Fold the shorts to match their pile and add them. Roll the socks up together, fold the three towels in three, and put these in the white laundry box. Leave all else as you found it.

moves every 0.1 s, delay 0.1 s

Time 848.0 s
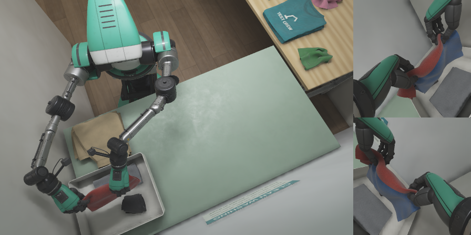C573 R400729231518598487566478428002t517542623i522559626m503559626r488551622l473553609e362719329 L434730245495597478503522597007t519460623i522437626m504438625r488444622l473442609e483711348

hold
hold
hold
hold
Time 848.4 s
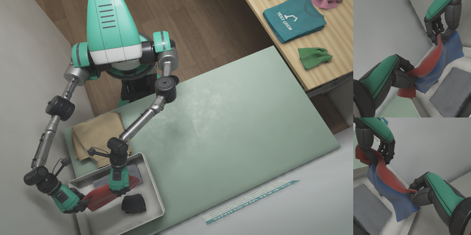C573 R400729231518598487566478428002t517542623i522559626m503559626r488551622l473553609e362719329 L434730245495597478503522597007t519460623i522437626m504438625r488444622l473442609e483711348

hold
hold
hold
hold
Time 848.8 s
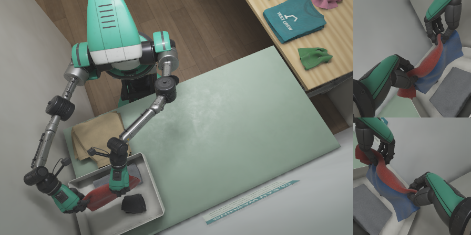C573 R400729231518598487566478428002t517542623i522559626m503559626r488551622l473553609e362719329 L434730245495597478503522597007t519460623i522437626m504438625r488444622l473442609e483711348

hold
hold
hold
hold
